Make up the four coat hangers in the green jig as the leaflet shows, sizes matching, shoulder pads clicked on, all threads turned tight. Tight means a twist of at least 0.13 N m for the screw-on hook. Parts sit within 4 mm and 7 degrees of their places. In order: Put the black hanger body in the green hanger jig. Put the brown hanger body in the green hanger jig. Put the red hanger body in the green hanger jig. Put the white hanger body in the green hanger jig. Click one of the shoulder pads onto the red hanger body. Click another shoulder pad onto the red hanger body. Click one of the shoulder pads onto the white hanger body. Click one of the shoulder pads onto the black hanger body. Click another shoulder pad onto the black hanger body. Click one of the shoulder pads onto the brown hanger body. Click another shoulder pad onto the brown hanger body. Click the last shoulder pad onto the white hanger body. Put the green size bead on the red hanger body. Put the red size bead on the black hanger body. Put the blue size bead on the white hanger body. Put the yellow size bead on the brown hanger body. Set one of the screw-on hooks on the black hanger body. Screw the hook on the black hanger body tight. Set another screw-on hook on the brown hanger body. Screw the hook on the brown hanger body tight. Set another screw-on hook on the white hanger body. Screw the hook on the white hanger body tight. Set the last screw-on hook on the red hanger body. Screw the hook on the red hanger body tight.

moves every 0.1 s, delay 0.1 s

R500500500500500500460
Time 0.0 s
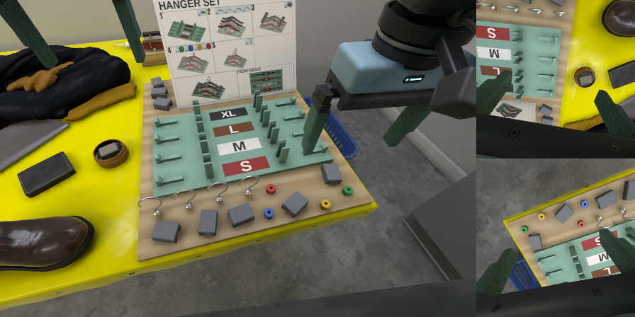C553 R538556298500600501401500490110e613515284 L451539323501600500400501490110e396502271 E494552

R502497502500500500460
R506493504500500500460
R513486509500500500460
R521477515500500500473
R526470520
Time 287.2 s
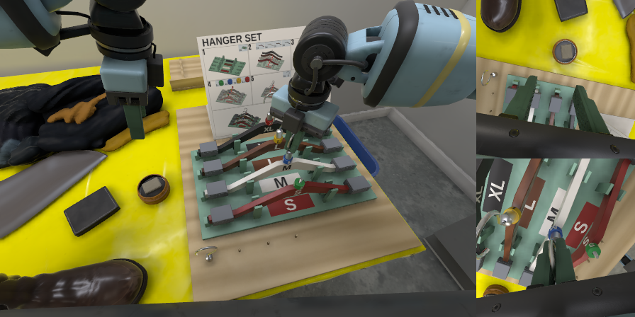C553 R529590328499600500564500423004e599533294 L457566319479598495478500598049e399514286 E498552

R500500500500543499500
R500500499500531499500
R500500499500518499500
hold
hold
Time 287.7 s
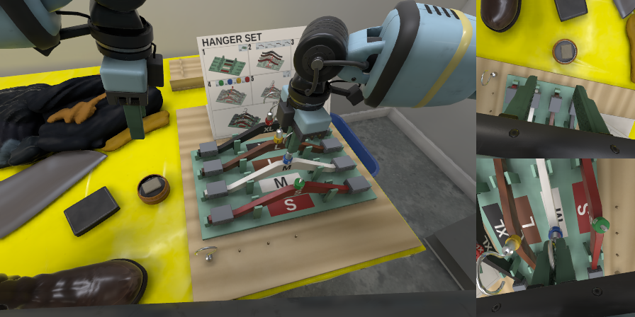C553 R529590327499600500522500402004e599533294 L457566319479598495478500598049e399514286 E498552

hold
R499500500500501499520
hold
R500500500
hold
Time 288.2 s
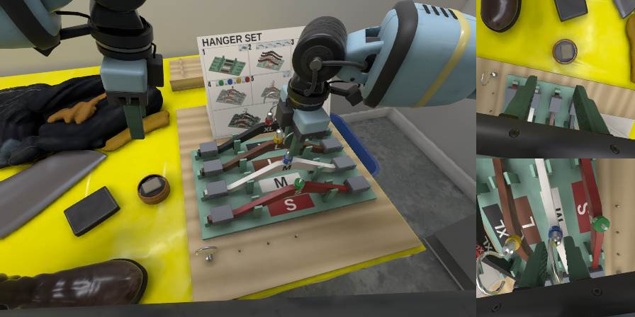C553 R529590327500600500521500402024e598533294 L457566319479598495478500598049e399514286 E498552

R500496500
R500489500500498500500
R500477500500496500500e498485499
R500464500500495500500
R497461498500490500503
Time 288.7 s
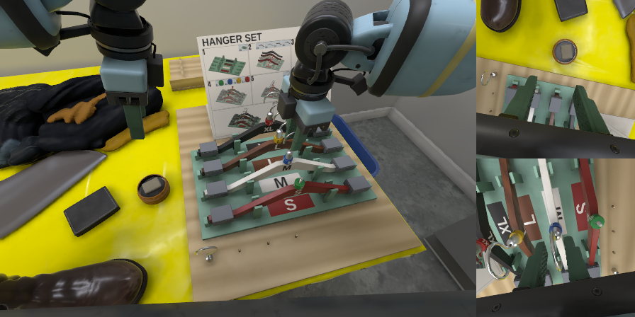C553 R529583327500600500525500403024e598530294 L457566319479598495478500598049e399514286 E498552

R492470493500483500500
R486486486499475500500
R480503480499467500500
R477514476500462500500
R475518474500460501500
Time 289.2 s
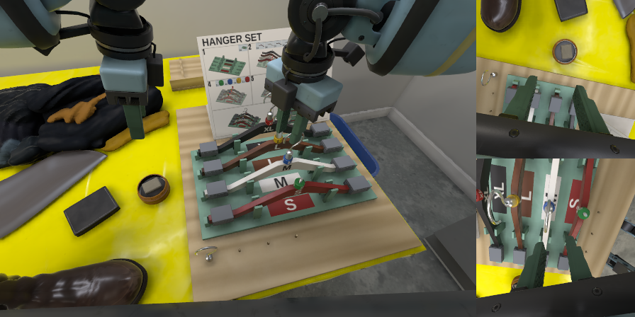C553 R522575320501600500564499423027e595525294 L457565319479598495478500598049e399514286 E498552

R474519474500460501500
R474519474500460500500
R474518474500459500500e479509508
R475518474499459500500e479507507
R475519474499460500500
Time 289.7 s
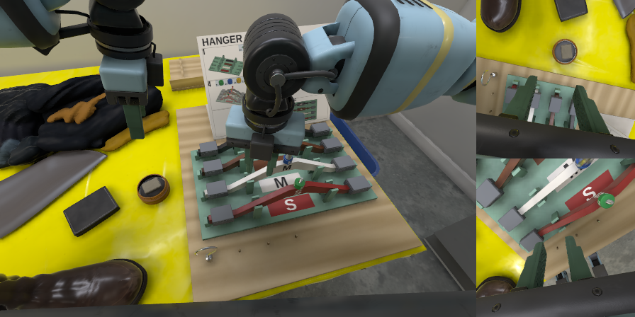C553 R507586305501600500600499496027e583531300 L457565319479598495478500598049e399514286 E498552

R475519474500460501500
R474519473500459501500
R475518474500459501500
R475518474499460500500
R475519474500460500500
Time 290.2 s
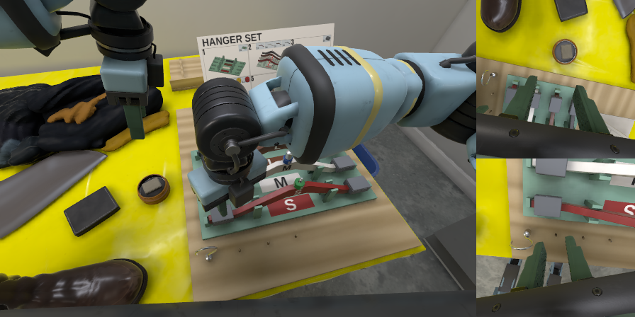C553 R494595293500600500580500560027e572537302 L457566319479598495478500598049e399514286 E498552

R475518474500461501500
R477517476500463501500e472507500
R482514481499470500500
R487509487500479500500
R493504493500489501500
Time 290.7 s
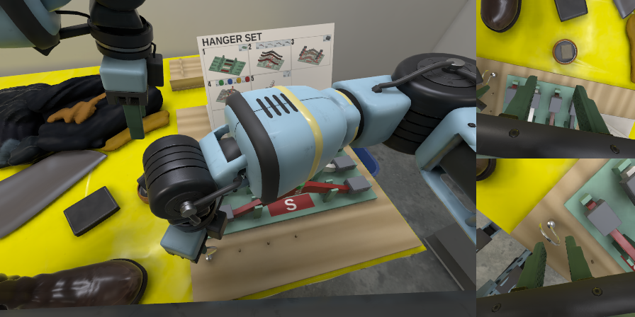C553 R482604280501600500525500597027e555542303 L457565319479598495478500598049e399514286 E498552

hold
R500500500
R500500500500500500500
hold
R501504500
R503512500500499500500
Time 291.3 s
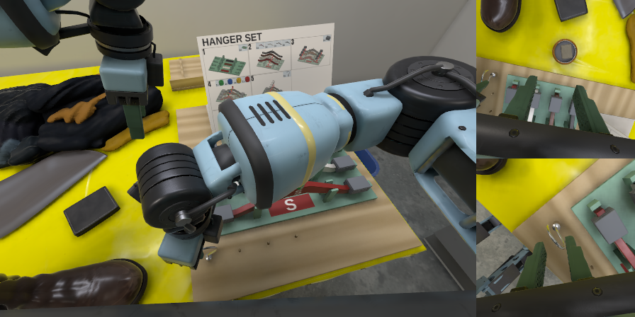C553 R482605279500600500521500598027e555543303 L457565319479598495478500598049e399514286 E498552

R504522500
R502531499500499500500
R501533499
R501529499
R500519500
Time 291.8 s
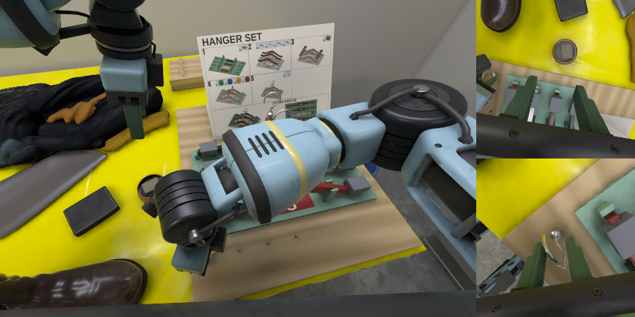C553 R483619279500600500520500598027e555551302 L457565319479598495478500598049e399514286 E498552

R500508500
R500502500
hold
R500500500500500500473
hold
hold
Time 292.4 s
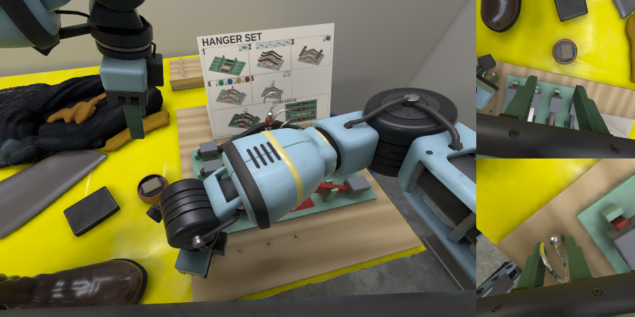C553 R483622279500600500520500598013e555553302 L457565319479598495478500598049e399514286 E498552

hold
hold
hold
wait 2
R500492500
R500483500
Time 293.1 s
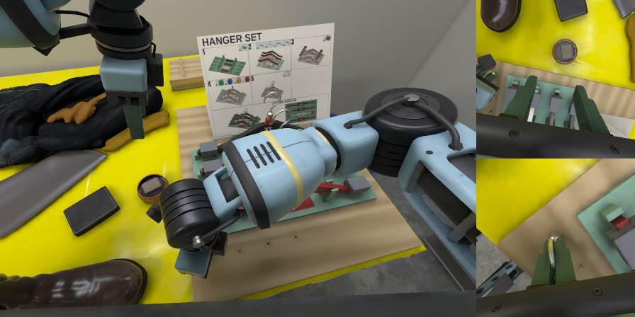C553 R483622279500600500520500598004e555553302 L457565319479598495478500598049e399514286 E498552

R500470501
R502460503500499500500
R511459508500496500500
R520464513499492500500
R531472520499489500500
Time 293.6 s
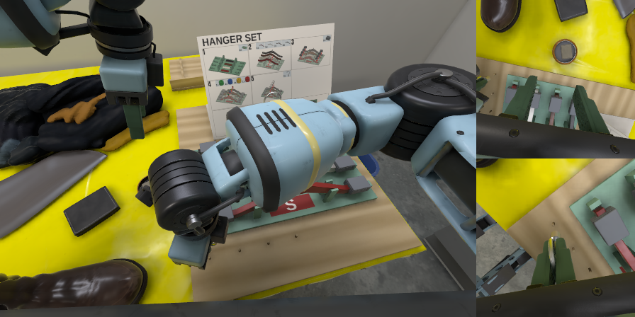C553 R485605281500600500517500598004e558544303 L457565319479598495478500598049e399514286 E498552

R538478524500486500500e543483497
R541480526500485500500
R541480527500484500500
R542481527500484499500
R542481527500484499500
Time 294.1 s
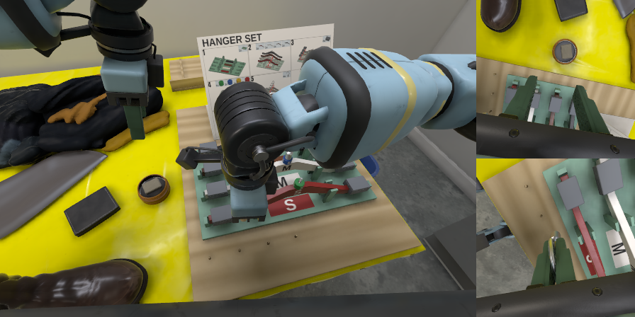C553 R506592294500600500489500599004e586535299 L457566319479598495478500598049e399514286 E498552

R542481526500484500500
R541481526500485500500
R538483525500486500500
R534487522500487499500
R524494515500490500500
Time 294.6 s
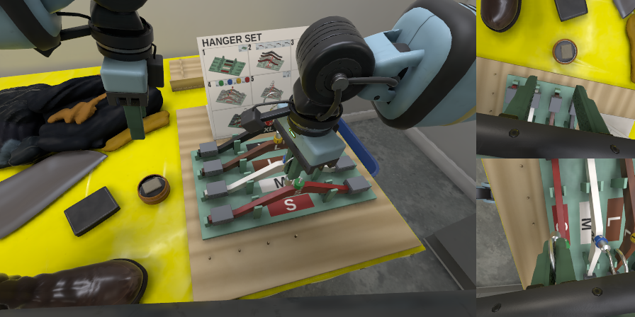C553 R526583307500600500464500593004e602533292 L457566319479598495478500598049e399514286 E498552

R514499509500494500500
R506501504
hold
hold
hold
hold
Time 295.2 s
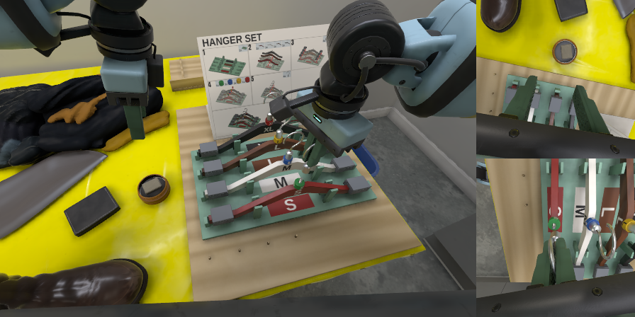C553 R534581311500600500455500589004e607534289 L457566319479598495478500598049e399514286 E498552

hold
R499500500
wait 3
R499505498
R498509497500499500500e498501501
R498510498e498500501
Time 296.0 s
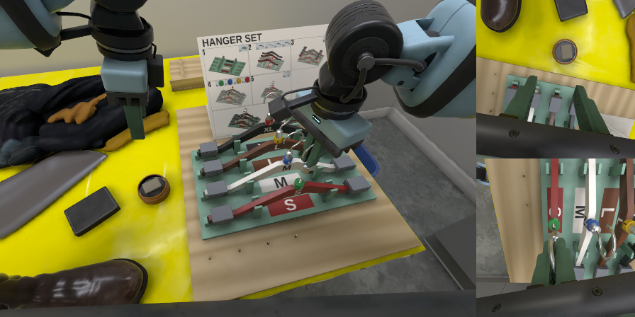C553 R533582311500600500455500589004e607534289 L457566319479598495478500598049e399514286 E498552

R499509499
R500509499
R500508500
R500506500
R500505500
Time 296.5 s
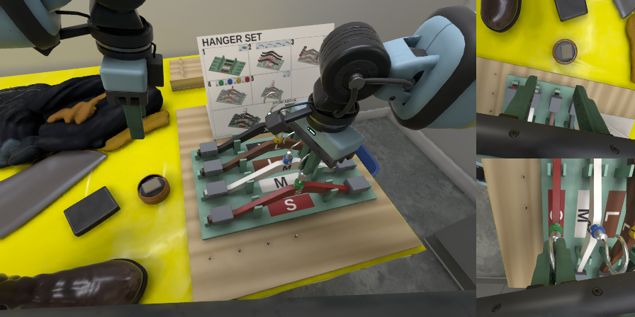C553 R533587310500600500455500589004e607535290 L457566319479598495478500598049e399514286 E498552

hold
hold
hold
R500504500
R500506500500502500500
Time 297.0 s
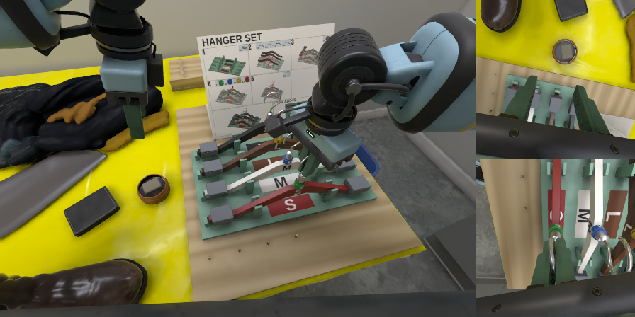C553 R533588310500600500454500589004e607536290 L457566319479598495478500598049e399514286 E498552

R500505500500512500500
R500502500500524500500
R500502500500538500500
R500502500500550499500
R500502500500556499500e500497500
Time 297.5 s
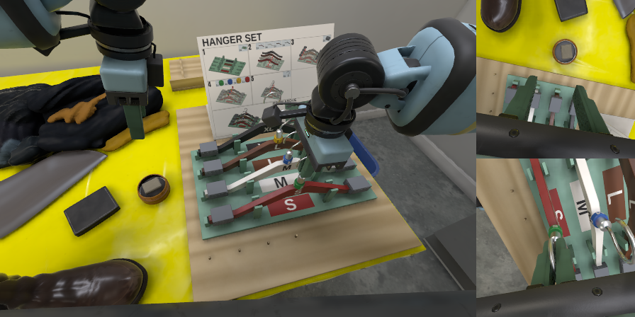C553 R533589311500600500496500600004e607537290 L457566319479598495478500598049e399514286 E498552

R500502500500557500500
R500502500500557499500
R500502500500557499500e500497500
R500502500500557500500
R500502500500557499500
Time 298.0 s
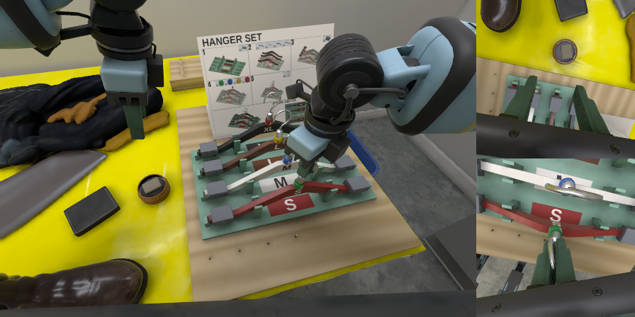C553 R533590311500600500584500554004e607536290 L457566319479598495478500598049e399514286 E498552

R500502500500557499500e500497500
R500502500500557500500
R500502500500557499500
R500502500500557499500
R500502500500557500500e501496499
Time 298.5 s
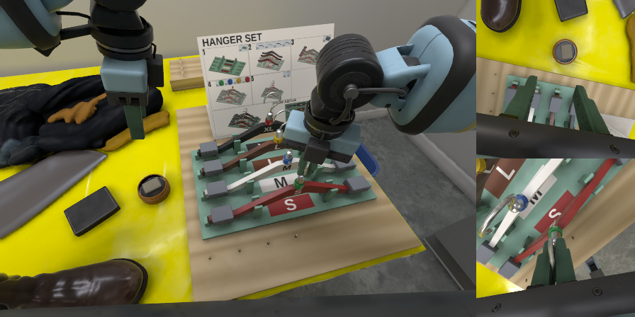C553 R533590311500600500589500454004e607534290 L457566319479598495478500598049e399514286 E498552

R500502500500556499500
R500502500500557499500
R500502500500553500500
R500502500500534500500
hold
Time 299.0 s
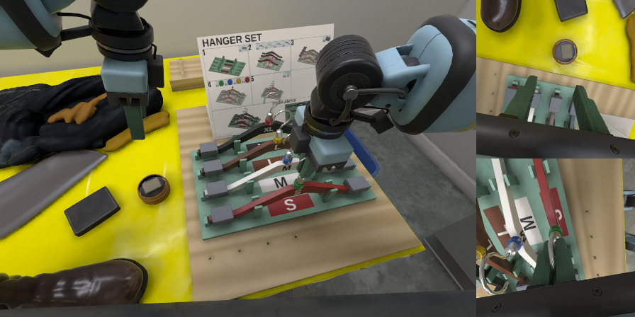C553 R533590311500600500509500400004e607533290 L457566319479598495478500598049e399514286 E498552

hold
hold
R500500500
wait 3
R500501500500499500540
R500502500500498500540
R500502500500495500540
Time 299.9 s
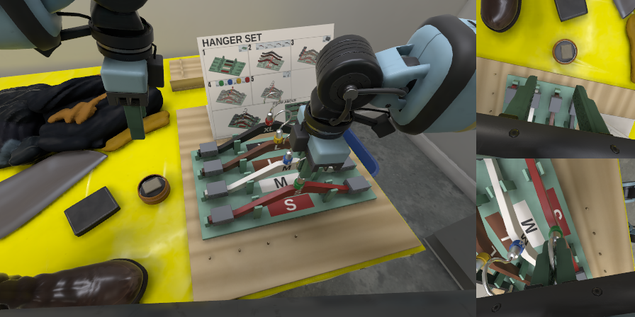C553 R533590311500600500508500400012e607533290 L457566319479598495478500598049e399514286 E498552

R500501500500491500531
R500500500500481500500
R500500500500471500500
R500500500500459500500
R500500500500449501500
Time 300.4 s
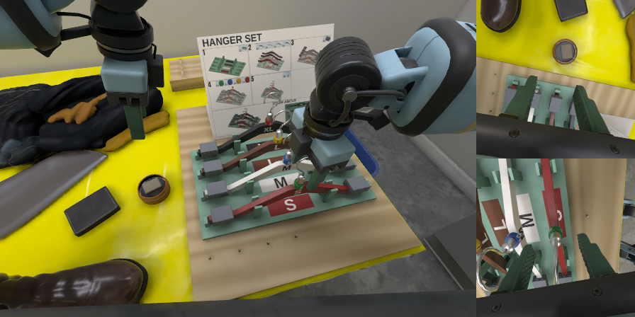C553 R533590311500600500542500409057e607535290 L457566319479598495478500598049e399514286 E498552

R500500500500444501500e499500500
R500500500500443500500
R500500500500443500500
R500500500499444501500
R500500500499444501500e500501500
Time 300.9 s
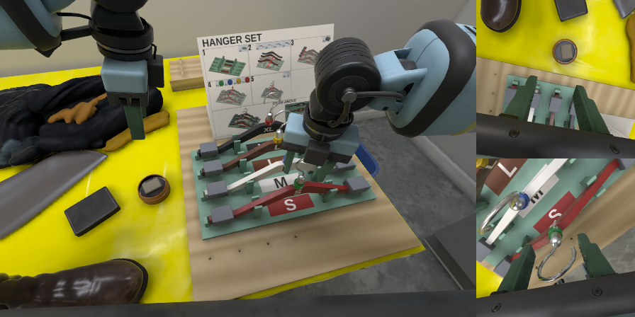C553 R533590311500600500599500490057e607536290 L457566319479598495478500598049e399514286 E498552

R500500500500443500500
R500500500500443500500
R500500499500444501500
R500500500500444501500e502500499
R500500500500444501500
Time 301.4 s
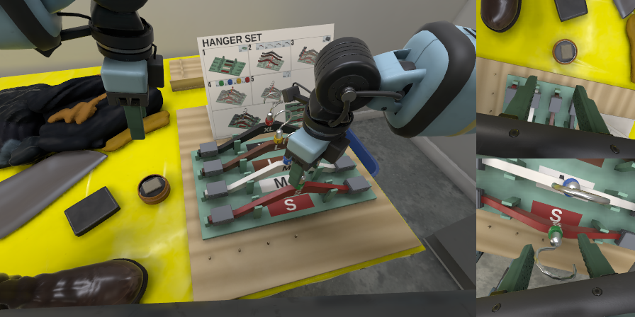C553 R533590310500600500567500574057e607537290 L457566319479598495478500598049e399514286 E498552

R500500500500443500500
R500500500500443500500
R500500500499444500500
R500500500499444501500e500500500
R500500500500443501500
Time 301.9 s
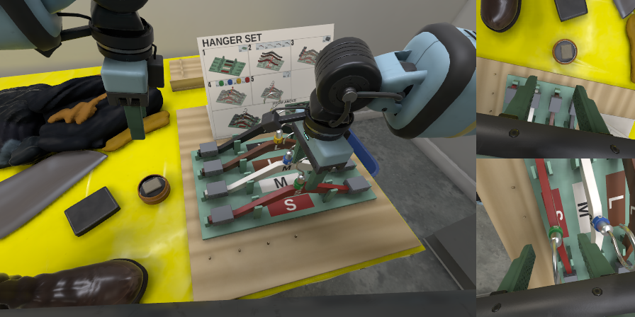C553 R533590310500600500459501591057e607538290 L457566319479598495478500598049e399514286 E498552

R500500500500443501500
R500500500500444500500
R500500500500444500500e500498500
R500500500500443500500
R500500500500443500500
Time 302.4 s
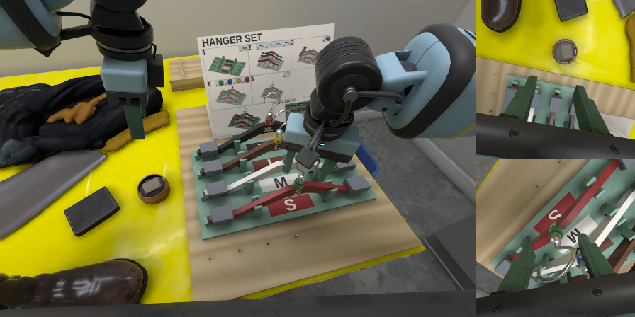C553 R533590310500600500402500521057e607539290 L457566319479598495478500598049e399514286 E498552

R500501500499444500500
R500500500499444501460
R500500500500443501460e502500499
R500500500500447501460
R500500500500469500465
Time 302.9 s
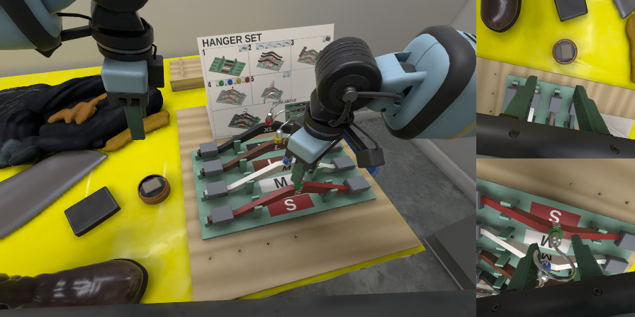C553 R533591310500600500434500425035e607540290 L457566319479598495478500598049e399514286 E498552

R500500500500493500500
R500500500500512500500
R500500500500526500500
R500500500500540500500
R500500500500551499500e501498500
